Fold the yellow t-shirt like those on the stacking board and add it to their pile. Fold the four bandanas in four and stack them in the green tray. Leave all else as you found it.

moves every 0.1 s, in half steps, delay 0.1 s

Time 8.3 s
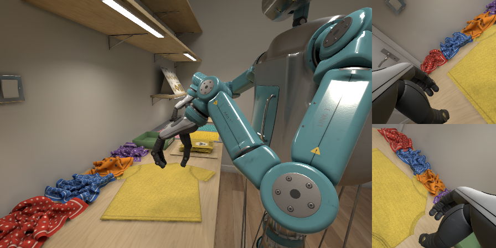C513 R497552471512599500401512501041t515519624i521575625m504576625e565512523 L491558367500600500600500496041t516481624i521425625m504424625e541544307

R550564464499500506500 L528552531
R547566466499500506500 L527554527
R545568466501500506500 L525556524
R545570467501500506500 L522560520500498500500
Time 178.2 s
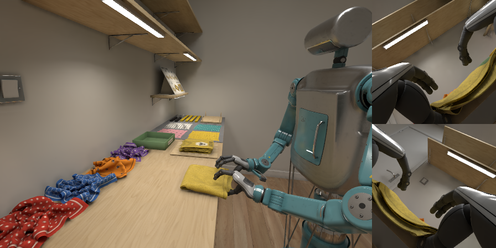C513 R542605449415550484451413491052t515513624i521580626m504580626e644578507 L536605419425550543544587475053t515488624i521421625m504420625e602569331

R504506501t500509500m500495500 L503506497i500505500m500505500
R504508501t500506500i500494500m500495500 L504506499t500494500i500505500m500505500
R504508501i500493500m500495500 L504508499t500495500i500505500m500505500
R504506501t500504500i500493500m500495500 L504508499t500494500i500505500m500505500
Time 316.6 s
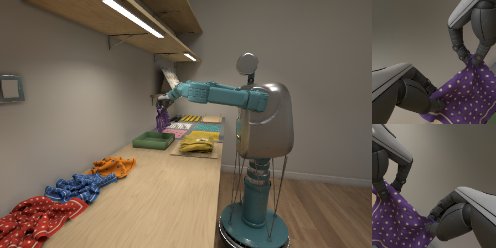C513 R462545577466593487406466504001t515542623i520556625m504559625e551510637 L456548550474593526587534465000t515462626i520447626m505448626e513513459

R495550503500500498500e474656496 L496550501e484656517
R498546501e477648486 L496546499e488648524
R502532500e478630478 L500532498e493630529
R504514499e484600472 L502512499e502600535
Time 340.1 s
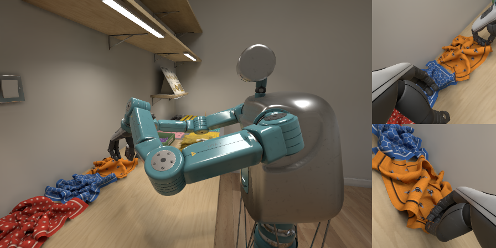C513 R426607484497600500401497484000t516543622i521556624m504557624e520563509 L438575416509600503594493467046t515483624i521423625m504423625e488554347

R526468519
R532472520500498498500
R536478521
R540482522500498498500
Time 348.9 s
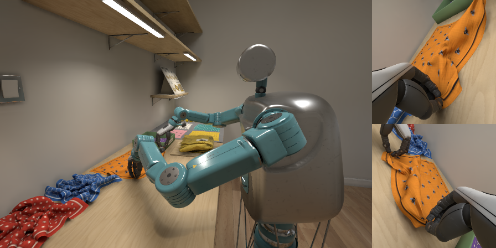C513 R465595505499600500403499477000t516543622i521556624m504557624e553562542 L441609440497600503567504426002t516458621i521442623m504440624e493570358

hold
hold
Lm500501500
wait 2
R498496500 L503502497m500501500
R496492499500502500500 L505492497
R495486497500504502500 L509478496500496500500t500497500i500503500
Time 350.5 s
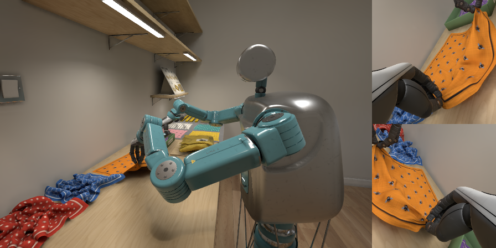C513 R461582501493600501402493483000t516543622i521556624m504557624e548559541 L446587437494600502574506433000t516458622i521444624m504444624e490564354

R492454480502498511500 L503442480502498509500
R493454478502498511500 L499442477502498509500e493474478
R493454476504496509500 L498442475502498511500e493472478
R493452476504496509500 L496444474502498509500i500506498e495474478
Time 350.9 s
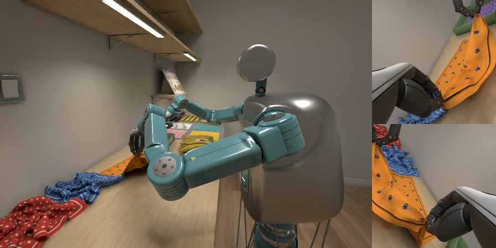C513 R460572496485599502403486481000t516543622i521556624m504557624e545557540 L446575433487599504574512434000t515457622i521444624m504444624e489559350

R491452475502498509500 L493444476502498509500
R490452475502498509500 L491444475502496509500
R487452476502498511500 L490444475502496511500
R487450476502498511500 L488446474502498511500
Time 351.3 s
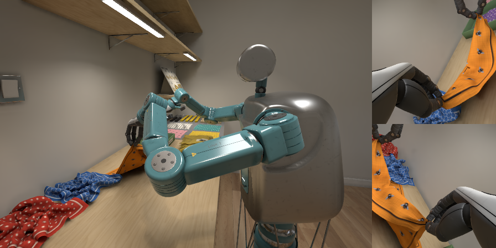C513 R458562491479598504404480479000t516543622i521556624m504557624e540554537 L445563428480598505575519436000t516457622i521444624m504444624e488554347

R485450478502498511500 L485444476502500511500m500501500
R481450477502500511500 L483446477504500511500
R478450478504500511500 L480446479504500511500
R476448478504500511500 L476448478502500511500
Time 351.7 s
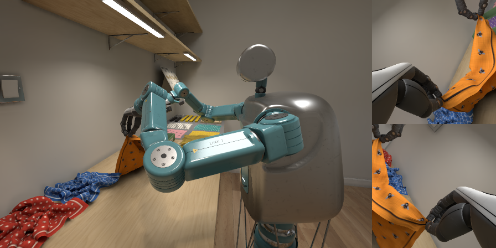C513 R454551487471596505406473478000t516543622i521556624m504557624e534551534 L441552423472596507573526437000t516457622i521444624m504445624e487549343

R476448480502500511500 L475448477502500511500
R474450481502500511500e476472482 L473450477502500511500
R472452481502500511500e477470482 L471452477502500511500
R473456483502500511500e478476480 L474458481502500509500
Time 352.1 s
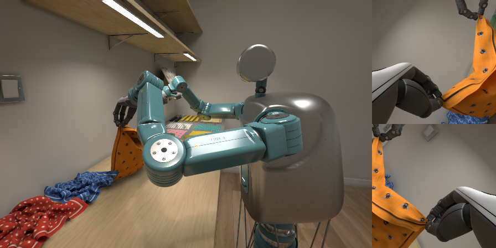C513 R448540483464593507409466477000t515543622i521556624m504557624e529546530 L436541418465593508571532437000t516457622i521444624m504445624e487545341

R479462487502500509500 L477466484502500509500
R484472490501500506500 L482476490
R489482493501500504500 L487484493501500504500
R495492497 L495492497
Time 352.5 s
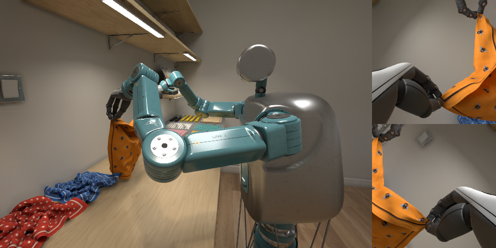C513 R444533480459591507410462477000t515543622i521556624m504557624e525541526 L431534415461592509569536438000t516457622i521444624m504445624e487542340

R498498500
hold
L500500500
hold
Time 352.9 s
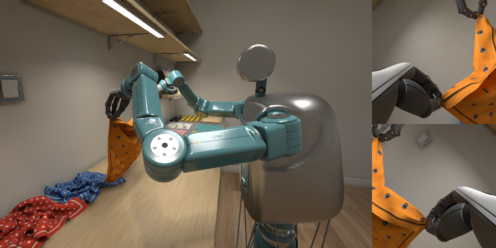C513 R443532480459591508411461477000t515543622i521556624m504557624e524541526 L430534415460591509569537438000t516457622i521444624m504445624e487541340

hold
R500496500 L500496500
R502480500e497500485 L502480500e503494513
R504462499e498492473 L504462501e509486523
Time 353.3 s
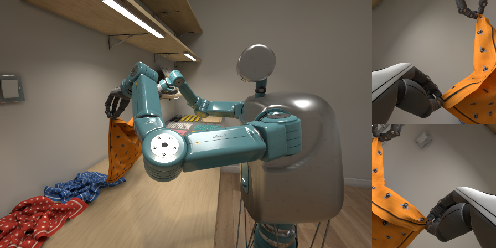C513 R443532480459591508411461477000t515543622i521556624m504557624e524541526 L430533415460591509569537438000t516457622i521444624m504445624e487541340

R504452499500500502500e501482469 L504452501e512478526
R502458500e503480470 L500460500e513478524
R496476501e501490471 L496474501e511488523
R494494501500500498500e495502476 L496492501e506504520
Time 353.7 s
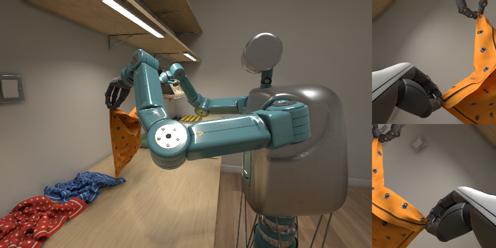C513 R444522480458590507411461477000t515543622i521556624m504557624e524538520 L431524415460591509569537438000t516457622i521444624m504445624e489537345

Re495508486 L498502500e501510513
hold
L500498500
hold
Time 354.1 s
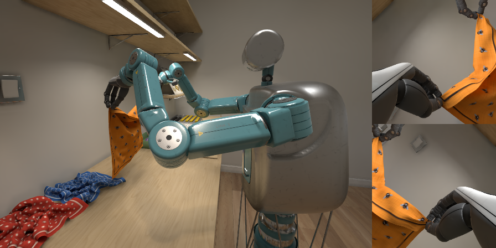C513 R443523480459591508411461477000t515543622i521556624m504557624e523538517 L430524415460591509569537438000t516457622i521444624m504445624e490538348

hold
hold
B498502500
B492511500
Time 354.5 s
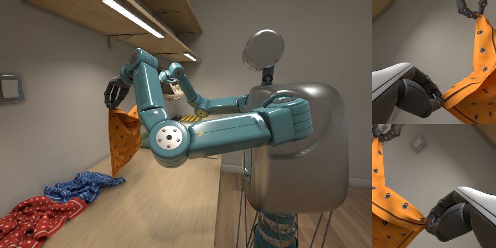C513 R443523480459591508411461477000t515543622i521556624m504557624e523538517 L430524415460591509569537438000t516457622i521444624m504445624e490538348

B484524500
B477536500
B473541499
B474538499
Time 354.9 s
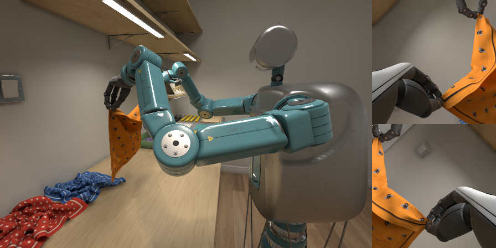C513 R448522467459591508411461477000t515543622i521556624m504557624e528538507 L436524402460591509569537438000t516457622i521444624m504445624e494538338

B480529500
B490515500
hold
hold
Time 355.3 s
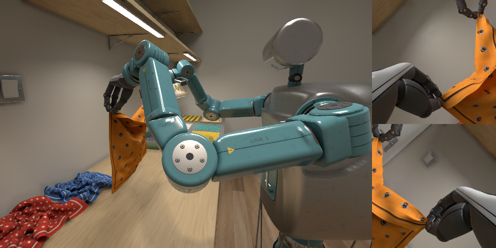C513 R454522454459591508411461477000t515543622i521556624m504557624e534538492 L441523389460591510569537438000t516457622i521444624m504445624e500538323

hold
hold
hold
hold
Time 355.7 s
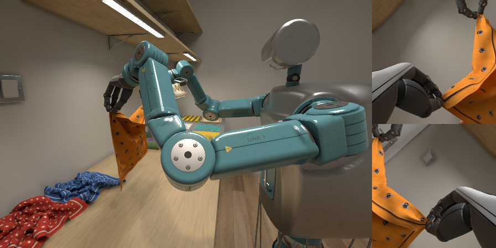C513 R453522456459591508411461477000t515543622i521556624m504557624e534538493 L440523391460591509569537437000t516457622i521444624m504445624e500538324

hold
hold
hold
hold
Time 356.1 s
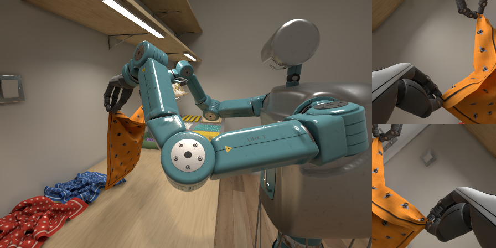C513 R453522456459591508411461477000t515543622i521556624m504557624e534538493 L440524391460591509569537437000t516457622i521444624m504445624e500538324

hold
hold
hold
hold
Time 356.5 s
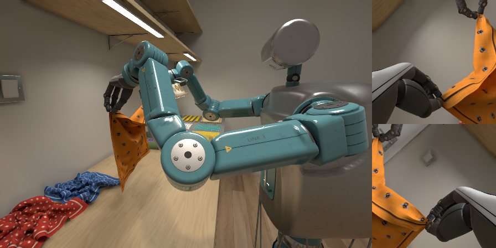C513 R453522456459591508411461477000t515543622i521556624m504557624e534538493 L440524391460591509569537437000t516457622i521444624m504445624e500538324

hold
hold
hold
hold
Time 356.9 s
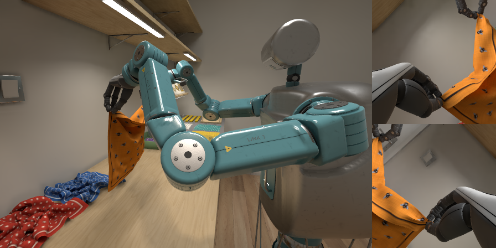C513 R453522456459591508411461477000t515543622i521556624m504557624e534538493 L440524391460591509569537437000t516457622i521444624m504445624e500538324

hold
R497506503 L496504499
R492512506 L490512498
R487524509 L483522494
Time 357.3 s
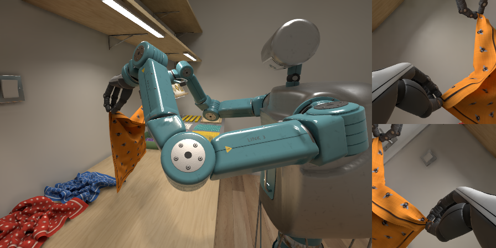C513 R453523456459591508411461477000t515543622i521556624m504557624e534538493 L440524391460591509569537437000t516457622i521444624m504445624e500538324

R484532508 L480530491
R486544509 L480538491501500502500
R490552508 L486548490
R501554504499500498500 L500552492500498498500
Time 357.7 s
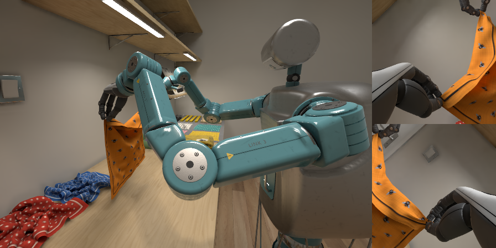C513 R450531458459591508411461477000t515543622i521556624m504557624e535542493 L436531389459591510569537438000t516457622i521444624m504445624e501541322

R515552499499500496500 L514550495499498496500
R528548496499500494500 L526548494499500494500
R535546492499500494500 L534546494497500493500
R537544492497500493500 L537544492497500493500
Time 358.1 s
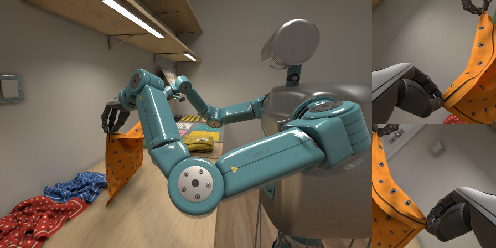C513 R454541458462592507410464477000t515543622i521556624m504557624e539549495 L439541388462592509570535438000t516457622i521444624m504445624e503548319

R537544492498500491500 L537544492498500491500
R537542492498498491500 L537542490498500491500
R539542491498500491500 L539542491498500491500
R539540491498500491500 L541540493498500491500
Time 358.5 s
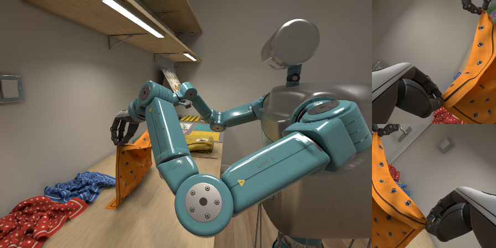C513 R462551456466594506408468477000t515543622i521556624m504557624e544555497 L447551386467594508572530438000t516457622i521444624m504445624e507554315

R539540491498500491500 L541540493498500491500
R541540493498500489500 L541540491498500491500
R541540491498500489500 L541540491498500491500
R541538491498500491500 L541538491498500489500
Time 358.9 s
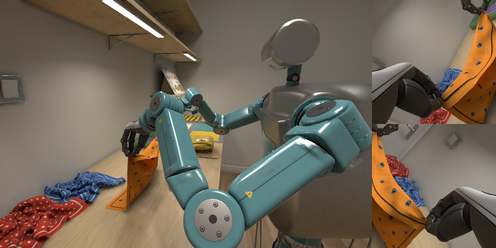C513 R470559454473596504406474478000t515543622i521556624m504557624e548560499 L456559384472596506574525437000t516457622i521444624m504445624e511559311

R541540491498500491500 L541538491498500489500
R543538492498500491500 L541538491498500491500
R543538492498500491500 L541540491498502491500t501494498
R541540493498500491500 L541540491498500491500
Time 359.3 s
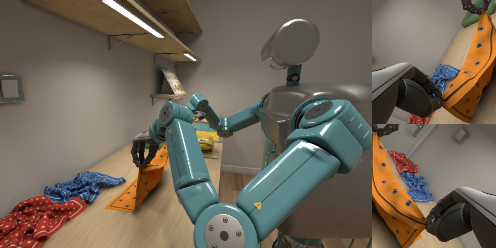C513 R479567452478598503405479478000t515543622i521556624m504557624e554564501 L465567382479598505575520437000t516457622i521444624m504445624e515563307

R539540491498500491500 L539540491498500491500
R539540491498500491500 L539542493498500491500
R539542493500500490500 L539542493498500491500
R539544493500500490500 L539542493498500491500
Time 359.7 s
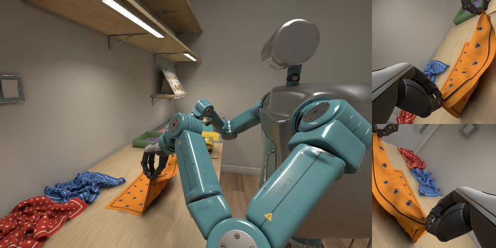C513 R488576451484599502403485479000t515543622i521556624m504557624e560568502 L474576381485599504576514437000t516457622i521444624m504445624e520567304

R539542493498498491500 L539542493498500491500
R537542492498500491500 L539542493498500491500m500501500
R537542492498500491500 L537542492498500491500
R537544490498500491500 L537542492498500491500
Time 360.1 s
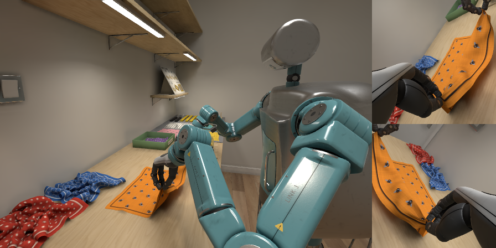C513 R496585449491600501403491478000t515543622i521556624m504557624e566572503 L482585379491600503577509437000t516457622i521444624m504446624e525571301

R539542491498500491500e533508510 L539544491498500491500
R539542493498500491500e533508510 L541542491500500492500
R541542493498500491500 L539542491500500492500
R541540491497500493500 L539540493498500491500
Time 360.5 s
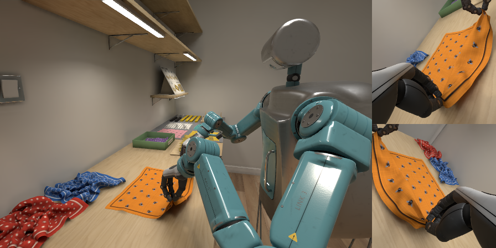C513 R505594447496600500402496478000t515543622i521556624m504557624e572574505 L491594377496600502577504437000t516457622i521444624m504446624e531573297

R541538491499500494500 L541538493497500493500
R543536492 L545536492499500496500
R545534490 L545534490
R541532491 L539532491
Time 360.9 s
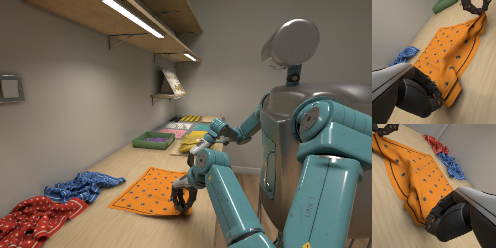C513 R514601446500600499402500479000t515543622i521556624m504557624e580577505 L499601375500600501577500437000t516457622i521444624m504446624e538576294

R532528493500500502500 L532530493500500502500
R521524497501500502500 L524524495
R513516497501500502500 L515516497501500504500
R507508497
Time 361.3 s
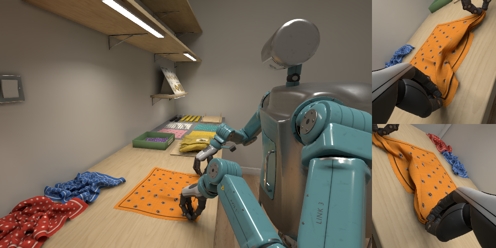C513 R520607444499600500402499478000t515543622i521556624m504557624e587578506 L506607374499600501577501436000t516457622i521444624m504446624e544577290

R502504499500500502500 L502504499
L500502500
hold
hold
L500500500
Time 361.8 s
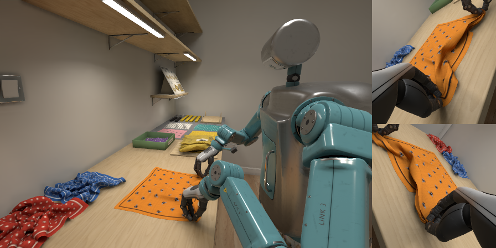C513 R520608444498600499402498479000t515543622i521556624m504557624e589578506 L506608374498600502577502437000t516457622i521444624m504446624e546577289

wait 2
R500502500 L500502500
R502502500 L502502499t500496499i499505499m500499500
R506504501 L505504497t500497499i499504499
R506504501t501502499i500496499m500500501 L505500495t501500500i500502499m500498500
R506504501t500495501i500502500m500503501 L505498495t500505501i500498500m500496501
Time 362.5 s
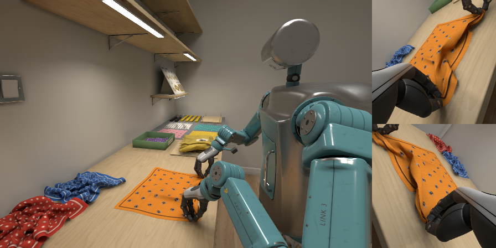C513 R521608444498600499402497479000t515543622i521556624m504557624e590578506 L507608374498600502577503437000t515457622i521444625m504445624e546577289

R508504502t500489502i500506501m500506501 L505498495t500511502i500494501m500493501
R508504502m500505501 L505500497t500509502i500495501m500495501
R508504502t500489502i500509502m500506501 L505500497t500510502i500492501m500493501
R508504502m500503500 L503500497t500504500i500497500m500498500
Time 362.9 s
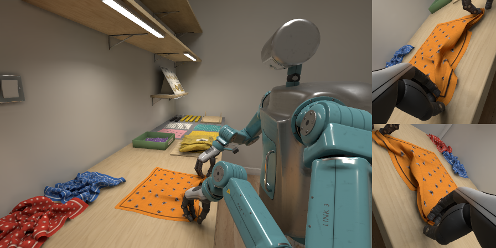C513 R522608444497600499402497478011t515535623i521560625m504562625e591578507 L508608373498600502577502437013t515466624i521439625m504439625e547576288

R508504502t500488501i500511501m500506500 L503500495t500507500i500494500m500494500
R508504502t499491501i500507501m500502500 L505500495t500501500i500499500m500499500
R506504501t499487500i500511500m500506500 L505500495t500506500i500494500m500494500
R506504501t499491500i500506500m500502500 L505500497t500502500i500498500m500498500
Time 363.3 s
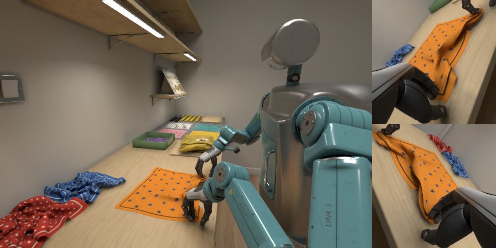C513 R524608445497600499402497478026t515526624i521569626m504566625e592577507 L509608372498600502577502437023t515472625i521434626m504434625e548576287

R507504504t500488500i500510499m500506500 L505500497t500507500i500493500m500493500
R507502504i500506499 L505500497t500502500i500499500m500498500
R505504503t500489500i500508499m500507500 L505500495t500507500i500494500m500494500
R504504501i500501500 Li500495500m500495500
